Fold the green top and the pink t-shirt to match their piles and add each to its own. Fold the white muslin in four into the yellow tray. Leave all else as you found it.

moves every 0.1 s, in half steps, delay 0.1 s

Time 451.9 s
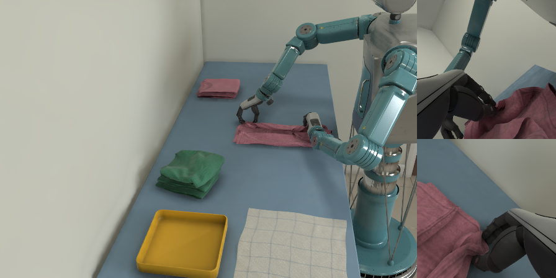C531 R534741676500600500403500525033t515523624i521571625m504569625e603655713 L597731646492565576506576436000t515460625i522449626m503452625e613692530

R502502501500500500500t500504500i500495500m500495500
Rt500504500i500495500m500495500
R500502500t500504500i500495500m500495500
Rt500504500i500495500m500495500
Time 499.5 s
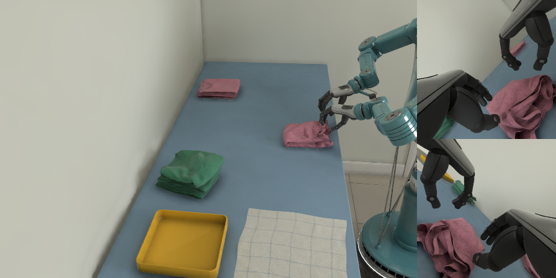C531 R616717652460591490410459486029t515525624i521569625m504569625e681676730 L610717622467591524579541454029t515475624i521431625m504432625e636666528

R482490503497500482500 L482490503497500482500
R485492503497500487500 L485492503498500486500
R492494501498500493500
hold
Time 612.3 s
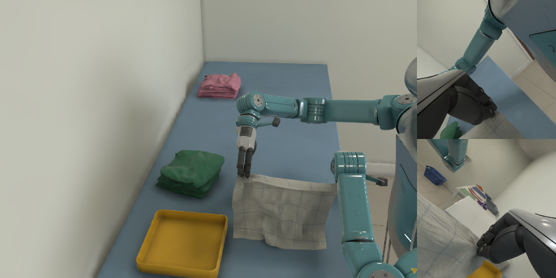C531 R517686499490593465477463410000t514538624i521550625m504548625e582675572 L583686487505596529484529406000t512461624i521456623m508451624e573678386

hold
hold
R502516520501502498500 L505516519496500499500
R504530537504502498500 L508532535493500499500
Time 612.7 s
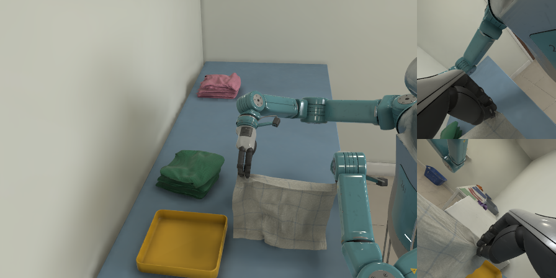C531 R517687500491593465476464410000t514538624i521550625m504548625e582675572 L583687488505596528484528405000t512461624i521456623m508451624e573678387

R506538546 L509538546492500501500
R506538546503500500500 L511538547493500502500
R508538545506500499500 L512538546494500501500
R506536546506500499500 L511536547494500501500
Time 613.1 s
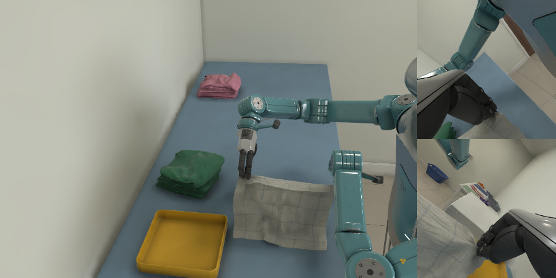C531 R519696511491594468475467409000t514538624i521550625m504549625e587678577 L585696498504597522484523404000t512461624i521456623m508451624e571680396

R508532548506500499500 L511534547494500501500
R508532550504500498500 L511534550
R508532548506500499500 L512534548494500501500
R508534548506500499500 L512534548
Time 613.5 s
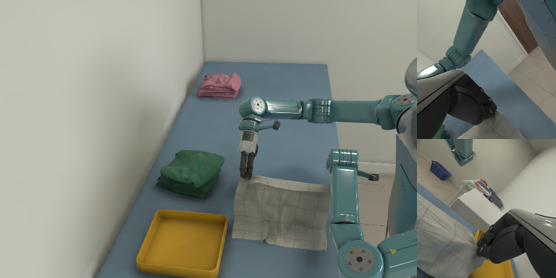C531 R520703520492596472475471408000t514538624i521550625m504549625e591680581 L587703507503598519483519403000t512461624i521456623m508451624e570682406

R508534548506500499500 L511534547494500501500
R508536545506500499500e517500517 L510538544494500501500
R505540532510500498500 L509542533494500501500
R500542516513500497500 L506542518494500501500
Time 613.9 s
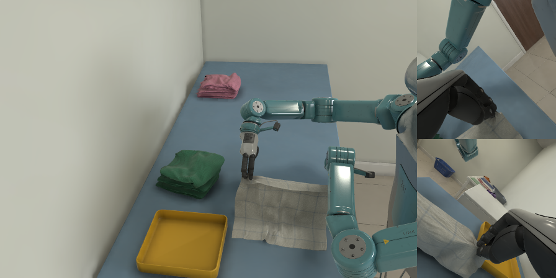C531 R522709527493597476475475407000t514538624i521550625m504549625e594680584 L588709514503599515483516403000t512461624i521456623m508451624e571684415

R496534486513500497500 L499534489
R492522462513500497500 L496524463
R489516450513500497500 L495520452
R489518450513500497500 L494520454
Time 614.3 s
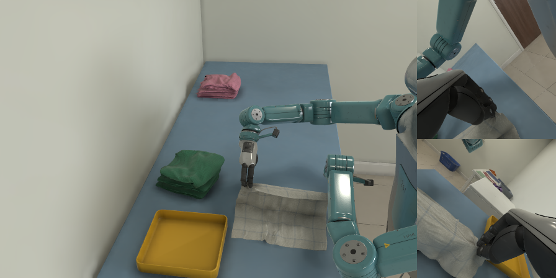C531 R521715522496599484475484405000t514539624i521550625m504549625e590681580 L587715509503599514483514403000t512461624i521456623m508451624e572687409

R490522456513500497500 L494524457
R491522460513500497500 L496526461
R492524462511500499500 L498526465e507506462
R492524468511500499500 L497526469
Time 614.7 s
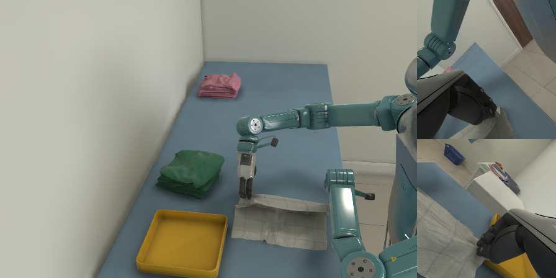C531 R519721512499600494474493404000t514539624i521550625m504549625e585682573 L585720500502599514483514403000t512461624i521456623m508451624e574689400

R493526474510500498500 L497528472
R494526475510500498500 L499528476
R494526479508500499500 L499528479
R495524483507500501500 L498526483
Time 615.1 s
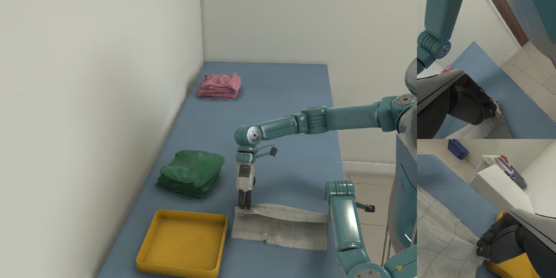C531 R518725508500600500474500403000t514539624i521550625m504549625e582683568 L584725495502599514483514403000t512461624i521456623m508451624e576691394

R496524486506500499500 L498526486
R496522489507500498500 L500524487
R496520489506500499500 L500522490
R496518492506500499500 L501520493
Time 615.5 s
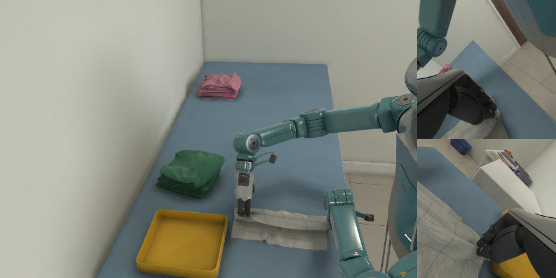C531 R517730505501600504474504403000t514539624i521550625m504549625e581684564 L584730493503599514483514403000t512461624i521456623m508451624e577693391

L501514496
hold
R499500502 L503502500
hold
hold
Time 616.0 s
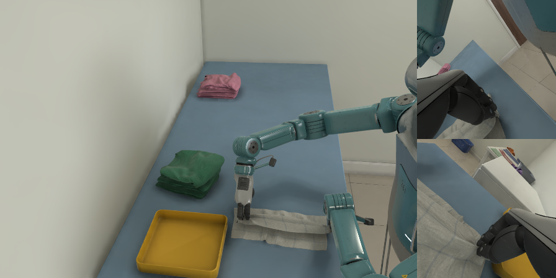C531 R517732505502600505475506403000t514539624i521550625m504549625e580684563 L584731492503599514483514403000t512461624i521456623m508451624e578694391

R495502503 L497504500
R489506504 L493508499
R486510504 L490514497
R485514503 L487518494500500500500
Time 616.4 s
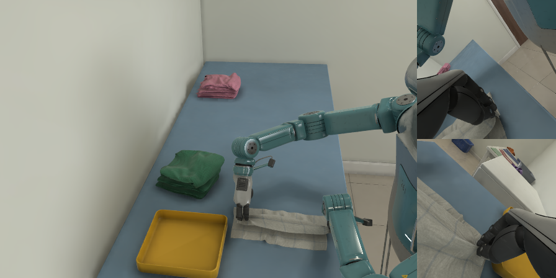C531 R516733505502600505475506403000t514539624i521550625m504549625e580684562 L582733492503599514483514403000t512461624i521456623m508451624e578694391

R487516503503500500500 L488520493503500500500
R489518501 L491520492504500498500
R492516501504500501500 L495518493
R494514501e493496492 L497516495503500500500
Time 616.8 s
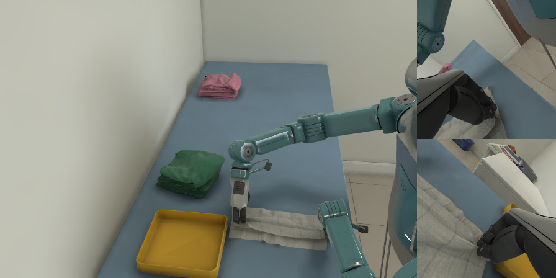C531 R514736505502600507475508404000t514539624i521550626m504549625e578685559 L580736490503599516483517403000t512461624i521456623m508451624e580696388

R496508502503500500500
L501506498
hold
hold
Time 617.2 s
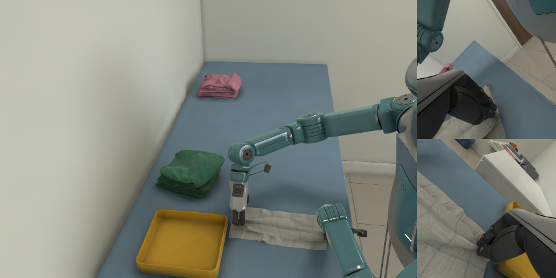C531 R514737505502600509475509404000t514539624i521550626m504549625e578684558 L579737490503598517483518403000t512461624i521456623m508451624e581696388

hold
R498494499496500502500 L503496500494500501500
R498490499489500504500 L503490497489500501500
R500486497481500505500 L501486496483500502500
R498486496475500506500 L499486494476500504500
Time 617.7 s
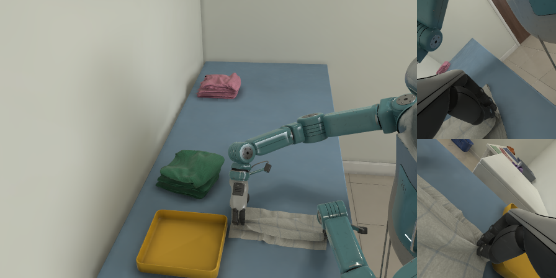C531 R513736504500600501475501403000t514539624i521550625m504549625e579685560 L579736489502599511483511402000t512461624i521456623m508451624e579694389

R501488496471500507500 L499490494472500503500
R501494498470500509500 L501494498471500505500
R502500504470500509500 L502500504471500505500
R501504508470500509500 L502504507471500505500
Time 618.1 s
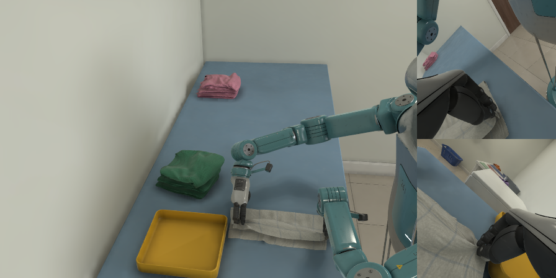C531 R514734502495598481475480405000t514539624i521550625m504549625e584690564 L579734488498600491483491402000t512461624i521456623m508451624e574688397

R500512513471502507500 L502512510473500504500
R500516516474502507500 L503518513479500504500
R502516514479500506500 L503520513483500502500
R501512511486500504500 L502516510487500503500
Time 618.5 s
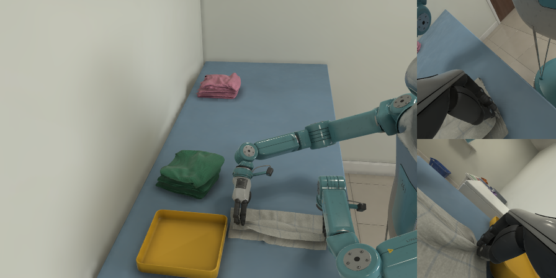C531 R514737504490593464476462410000t514539624i521550625m504548625e588697565 L579737489496597476483476404000t512461624i521456623m508451624e572686407

R501508506493500502500 L503510505493500502500
hold
hold
hold
Rt505534483i497477488m501490494 Lt507468484
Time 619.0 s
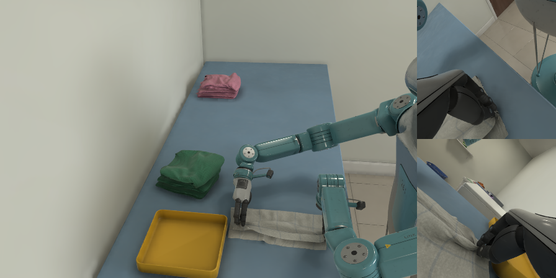C531 R514738505490591461476460412000t514539624i521550625m504548625e589698565 L579738490495596473483473405000t512461624i521456623m508451624e571686409

Rt504524489i498486493m501496497 Lt506477490i499509495m497504497
Rt501505497i499503499m500508500 Lt504497498i501491501m497492500
Rt500490500i499514501m499513500 Lt504511501i501480502m499486500
Rt500487500i498516500m499514500 Lt506514501i502480502m499485500
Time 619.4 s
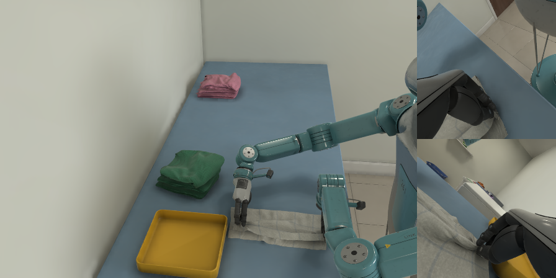C531 R514738505489591461476460412007t515536623i521557626m504558625e589698565 L579738490495596473483473405007t514464624i521444625m505441624e571686409

Rt500486502i499515500m499513501 Lt505515501i501481501m499488501
Rt500494501i500507500m500507501 Lt501506500i500492500m499495501
Ri500502500 Lt500501500i500498500
Ri500499500
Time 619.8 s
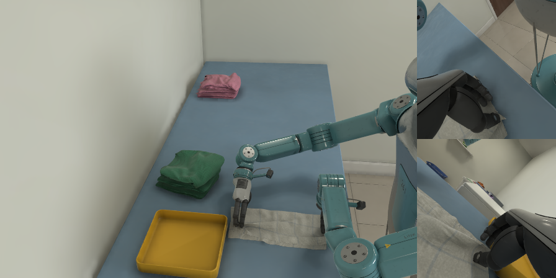C531 R514738505489591461476460412025t515527625i521567625m504567626e589698565 L579738490495596473483473405025t516473624i521433625m504433625e571686409

hold
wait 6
R502488501501500498500 L500488500501498498500
R502474501504502498500 L499474502503496500500
R503462503506502499500 L499464502506496499500
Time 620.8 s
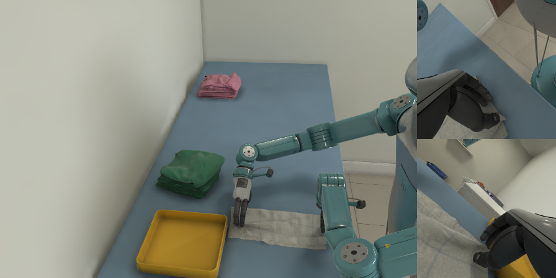C531 R514735505490592462476461411025t515527625i521567625m504567626e589697566 L579736490496597474485474405025t515473624i521433625m504433625e571685408

R506458505507504498500e501476527 L497460500507494498500e493480489
R508460506508508496500e505474532 L496460499508490499500
R511464509508514496500 L494464498510486500500
R515474510508520496500 L490472497510480500500
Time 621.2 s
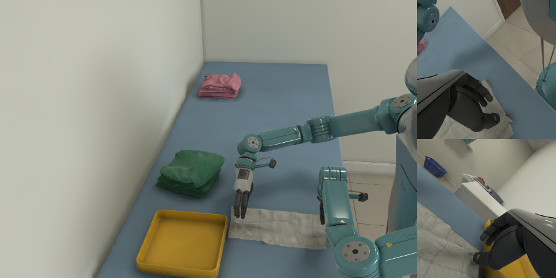C531 R516727507489594469468467411025t515527625i521567625m504567626e590692573 L578727490498598481493481402025t515473624i521433625m504433625e570682405

R521480512507524495500 L484476495509476502500
R524486512508528493500 L478482490509474502500
R526488513508528493500 L473484489509474502500
R517492508503518497500 L481490492506482499500
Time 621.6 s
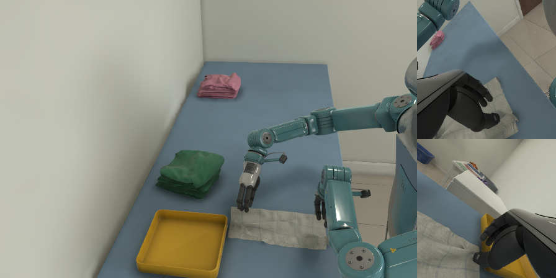C531 R520724509488596476452473417025t515527625i521567625m504567626e595688581 L574723489500599486509486401025t515473624i521433625m504433625e570681400

hold
R500500500
hold
hold
R513496506504512498500t500495500i500505500m500505500 L485496493503490503500t500506500i500494500m500494500
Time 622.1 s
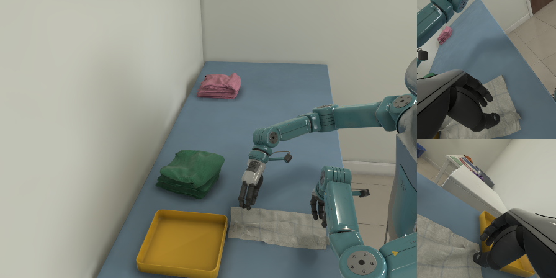C531 R521723510487596476450473418025t515527625i521567625m504567626e596688582 L573723488501599487512487402025t515473624i521433625m504433625e571681399

R527494511507526495500t500490500i500511500m500510500 L469490485507478503500t500511500i500489500m500488500
R534492515508532493500t500488500i500512500m500512500 L459488480509472502500t500514500i500486500m500486500
R534494512508530493500 L458492482509472502500
R531496512508530493500i500504500 L457494483509472502500
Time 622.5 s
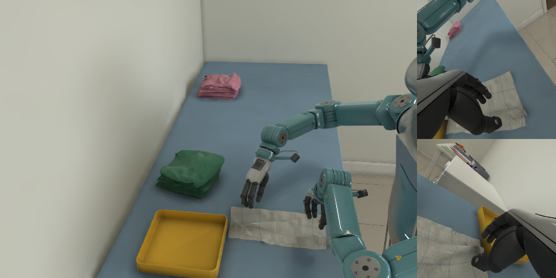C531 R527722513487598484433479428048t515516625i521578625m504579626e601685587 L566721485501600493529493405051t515486624i521420625m504420625e572682394

R531496512508530493500 L460494486510472503500
R528496513508530493500 L462496487509470502500
R525498510505530494500 L465498490510470500500
R522500510502530494500 L465502492507470501500
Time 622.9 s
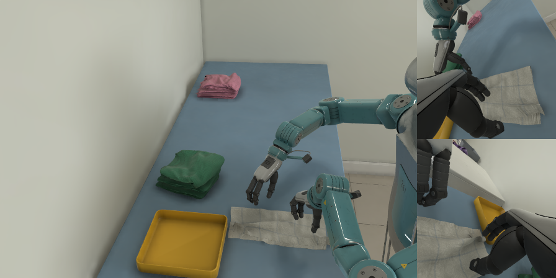C531 R533721515488599491420485441051t515514625i521580625m504580626e604685589 L559720483501600499547499411054t515488624i521418625m504418625e574684390

R522502510498528493500 L468504495506470499500
R522504510495526493500 L468504495504470498500
R521506509495526493500 L468506495507468498500
R520508511498528493500e509500505 L469510493507468498500e503506503
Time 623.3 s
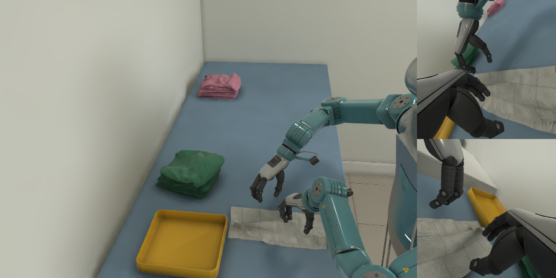C531 R538722517491599491409488461051t515514625i521580625m504580626e607686591 L551721482502600504567502426055t515488624i521418625m504418625e575686390

R520510511498528493500 L471512495504468498500
R518512509497526495500 L471512497504470498500
R518514507495524493500 L473514499504472498500
R515512507497522495500 L474514497506474499500
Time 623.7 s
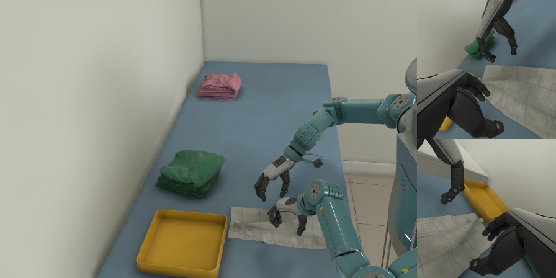C531 R542724519493599490403491478051t515514625i521580625m504580626e608687591 L546723481502600508580503440055t515488624i521418625m504418625e575688391

R513510506497520495500 L477514497506476499500
R512510504498518496500 L480514499503480500500
R510510503498516496500 L483512502501482498500
R510510503498512496500 L486512502501484498500
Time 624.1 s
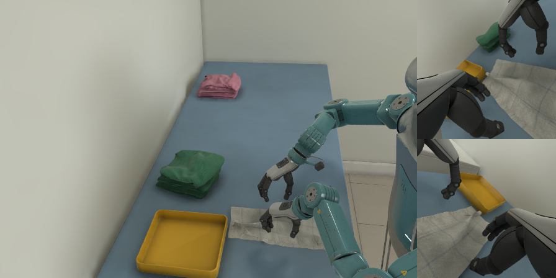C531 R544726520495599489400494492051t515514625i521580625m504580626e609689591 L541726481501599511589504454055t515488624i521418625m504418625e576691393

R507508503500510497500 L488510498503488500500
L493506499502492501500
hold
L500500500500500500500
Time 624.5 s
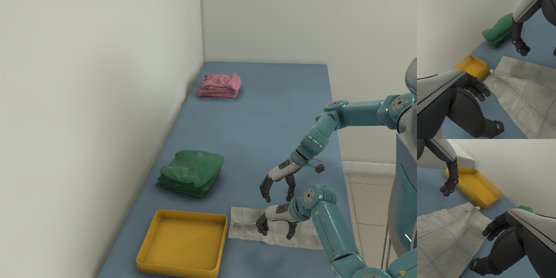C531 R546728521496599488400496498051t515514625i521580625m504580626e609690590 L539728481501599512592504462055t515488624i521418625m504418625e576692394

hold
hold
R498504499t500495500i500504500m500504500 L500504503t500505500i500495500m500495500
R497508497500502500500i500505500m500505500 L499508507t500507500i500493500m500493500
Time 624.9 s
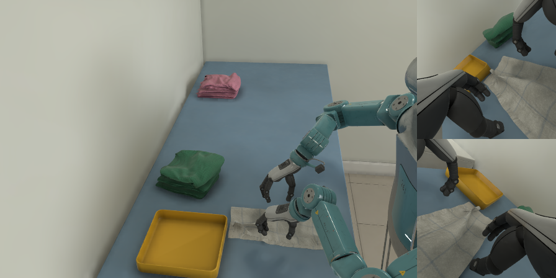C531 R545728521496599488400496498052t515513625i521580625m504581626e609690590 L539728481501599512592504462056t515489624i521417625m504417625e576692394

R497512497 L501514511
R497514497500502500500 L501516511t500504500
R495516496500504500500 L500518513498498499500
R495518496 L500518513
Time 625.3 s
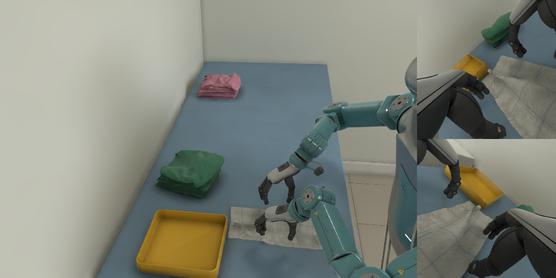C531 R545730520496599489400496499060t515510625i521584625m504585626e609692589 L539731483501599512592504462068t515495624i522412625m504412625e577694397

R495518496500504500500 L500518513
R497516495 L500518513499500502500
R497516495500502500500 L500518513
R495516496500502500500 L500518513
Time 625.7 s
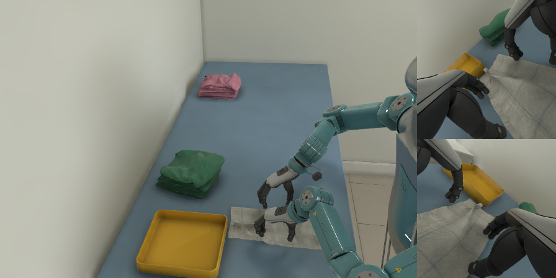C531 R544734519496599489400496502060t515509625i521584625m504585626e608694587 L539735486501599511593503462069t515495624i522412625m504412625e577695400

R497514497500502500500 L500516510
R497510497500502500500 L499512507
hold
L500500503
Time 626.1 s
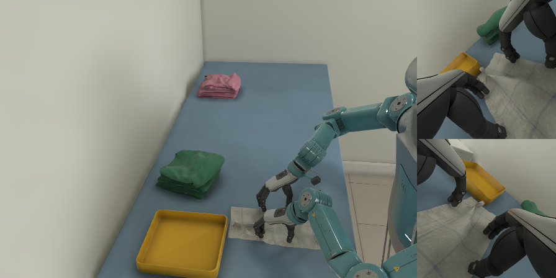C531 R543736519496599489400496503060t515509625i521584625m504585626e608695586 L539738488501599511593503462069t515495624i522412625m504412625e577697401

hold
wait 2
R500506500 L500504500
R500512500 L500510500
R500516500 L500514497
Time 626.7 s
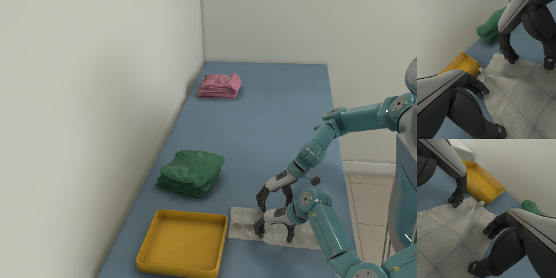C531 R543737519496599489400496503060t515509625i521584625m504585626e608696586 L539738488501599511593503462069t515495624i522412625m504412625e578697401

R500516500 L500514497
R500516500 L500512497e498498499
R500514500 L501510498
R500510500 L500506500
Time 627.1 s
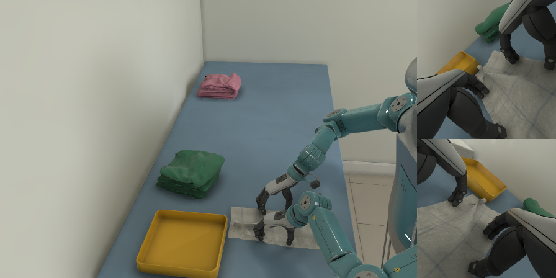C531 R543741519496599489400496503061t515509625i521584625m504585626e609697586 L539741488501599511593503462069t515496624i522412625m504412625e578697401

hold
hold
Rm500499500 Lt500499500i500501500m500501500
Rt500504500i500495500m500495500 Lt500494500i500505500m500505500
hold
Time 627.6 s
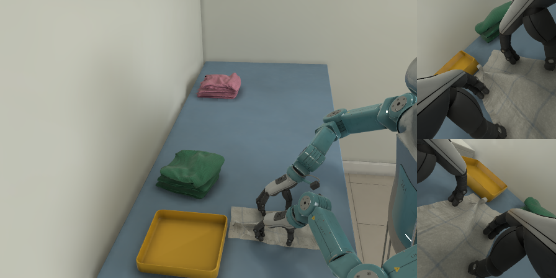C531 R543741519496599489400497503059t515509625i521584625m504583626e609697586 L539741488501599511593503462067t515495624i521413625m504413625e578697401

Ri500495500m500495500 Li500505500m500505500
Ri500495500m500495500 Lt500494500i500505500m500505500
Rt500504500i500495500m500494500 Li500505500m500505500
Ri500495500m500494500 L500504500499498502500t500495500i500505500m500505500
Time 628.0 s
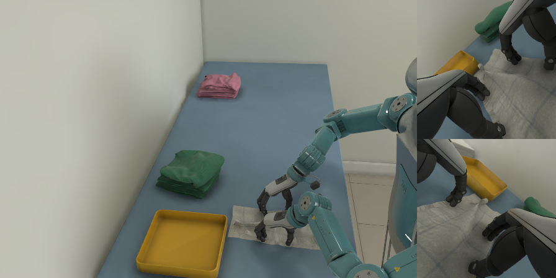C531 R543741518496599489400497503052t515511625i521577626m504577626e609697586 L539741488501599511593503462056t515491624i521420625m504419625e578697401

Rt500505500i500495500m500494500 Lt500495500i500505500m500505500
Ri500495500m500494500 Lt500495500i500505500m500505500
Rt500505500i500495500m500494500 Lt500495500i500505500m500505500
Rt500505500i500494500m500494500 Lt500495500i500505500m500505500
